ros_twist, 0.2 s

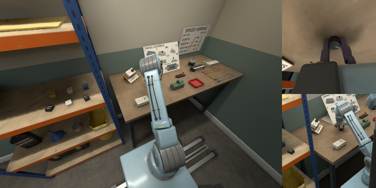R 619 -243 16, 0 1 -100, -81 -59 0, 27. Camera 14 151 595, 64 -29 -71, -42 -91 0

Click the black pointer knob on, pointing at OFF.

twist: {linear: {x: -0.011, y: 0.007, z: 0.092}, angular: {x: 0.00, y: 0.00, z: -0.13}}
gripper: {position: 0.016}
